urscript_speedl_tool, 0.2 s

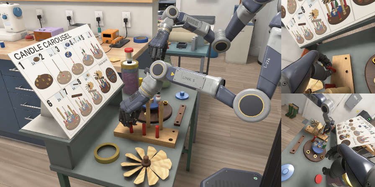R 83 387 1046, -4 100 -5, -54 -6 -84, 33, tips 14 23 124, 24 71 125, 7 71 125, -10 40 66, -22 39 59. L -48 509 718, 0 100 0, 98 0 20, 6, tips 15 -38 124, 24 -60 126, 6 -57 125, -10 -40 63, -21 -39 57. Base. Camera 1380, -1 47 88, 100 2 0

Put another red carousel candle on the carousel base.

speedl(in_tool([0.000, 0.000, 0.000, 0.00, 0.00, 0.00]), a=5) # right
rq_move(168) # right
set_thumb([0.000, 0.000, 0.000]) # right
set_index([0.000, 0.000, 0.000]) # right
set_middle([0.000, 0.000, 0.000]) # right
set_ring([0.000, 0.000, 0.000]) # right
set_little([0.000, 0.000, 0.000]) # right
speedl(in_tool([0.001, 0.000, -0.088, 0.00, 0.00, 0.00]), a=5) # left
rq_move(255) # left
set_thumb([0.000, 0.000, 0.000]) # left
set_index([0.000, 0.000, 0.000]) # left
set_middle([0.000, 0.000, 0.000]) # left
set_ring([0.000, 0.000, -0.008]) # left
set_little([0.000, -0.005, -0.008]) # left
set_base([0.000, 0.000, 0.00])
